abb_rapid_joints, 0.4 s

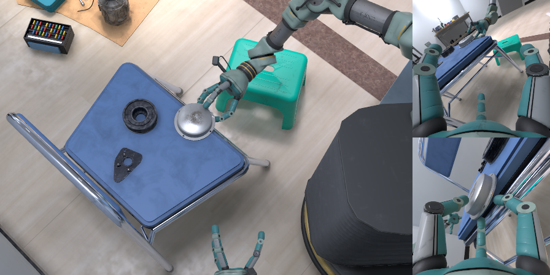R joints 64 51 -123 71 -95 -63 28, 585 -283 472, 73 68 -7, -5 -5 -100, 53, tips 0 -35 147, 30 17 146, -30 17 147. L joints 43 24 -47 40 -73 99 130, 542 98 473, -1 -100 -7, -100 1 1, 142, tips 0 82 147, 71 -41 147, -71 -41 147. Torso joints 20. Camera 622 384 1878, -2 -38 -92, -100 4 0
T_ROB_R: MoveAbsJ [64.2,51.0,-123.5,71.2,-95.3,-62.5,28.4], vmax, fine, tool0;
T_ROB_R: g_MoveTo 52.8;
T_ROB_R: Set_thumb [0.0,-34.5,146.6];
T_ROB_R: Set_index [29.8,17.2,146.4];
T_ROB_R: Set_middle [-29.6,17.2,146.8];
T_ROB_L: MoveAbsJ [43.1,23.8,-47.0,40.0,-73.4,99.1,129.5], vmax, fine, tool0;
T_ROB_L: g_MoveTo 142.1;
T_ROB_L: Set_thumb [0.0,82.0,146.6];
T_ROB_L: Set_index [71.1,-41.1,146.5];
T_ROB_L: Set_middle [-71.1,-41.1,146.5];
Set_torso [20.0];

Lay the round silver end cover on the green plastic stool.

T_ROB_R: MoveAbsJ [64.5,49.0,-122.8,70.1,-94.8,-60.8,27.9], vmax, fine, tool0;
T_ROB_R: g_MoveTo 53.0;
T_ROB_R: Set_thumb [0.0,-34.6,146.2];
T_ROB_R: Set_index [30.2,17.3,146.5];
T_ROB_R: Set_middle [-29.5,17.1,146.4];
T_ROB_L: MoveAbsJ [43.0,23.9,-47.0,40.1,-73.4,99.0,129.6], vmax, fine, tool0;
